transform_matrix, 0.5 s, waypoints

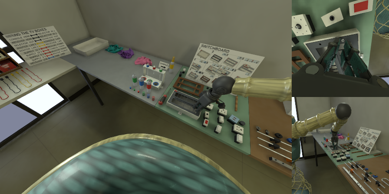R 564 -193 59, 9 10 -99, -73 68 0, 14. Base. Camera 123 23 602, 60 20 -77, 31 -95 0
matrix: -0.677 -0.731 0.087 0.564 -0.724 0.683 0.098 -0.193 -0.131 0.004 -0.991 0.059; gripper: 0.014
base: 0.000 0.000 0.000

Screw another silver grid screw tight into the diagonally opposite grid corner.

matrix: 0.145 -0.989 -0.020 0.548 -0.981 -0.147 0.129 -0.187 -0.131 0.001 -0.991 0.057
